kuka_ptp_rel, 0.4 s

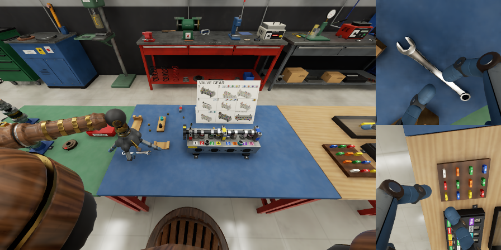R joints 93 107 -95 82 107 -87 30, 500 -795 257, 0 0 -100, 74 -67 0, 39, tips 0 -29 179, 145 0 158, 0 29 178, -140 0 163. L joints 86 87 -107 136 75 -81 64, 433 387 24, 0 0 -100, -98 -21 0, 22, tips 0 22 162, 143 0 160, 0 -20 162, -145 0 159. Torso joints 267. Base. Head 10 48. Camera 111 13 690, 65 12 -75, 18 -98 0

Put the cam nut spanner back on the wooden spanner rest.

R: GRIP(38.7)
L: PTP_REL {A1 -0.10, A2 -0.32, A3 -0.57, A4 -0.33, A5 -0.60, A6 0.23, A7 -0.07}
L: GRIP(23.8)
L: SET_thumb({thumb_x 0.0, thumb_y 0.9, thumb_z 1.4})
L: SET_index({index_x 0.9, index_y 0.0, index_z -1.0})
L: SET_middle({middle_x 0.0, middle_y -4.3, middle_z 2.1})
L: SET_ring({ring_x 0.3, ring_y -0.3, ring_z -0.2})
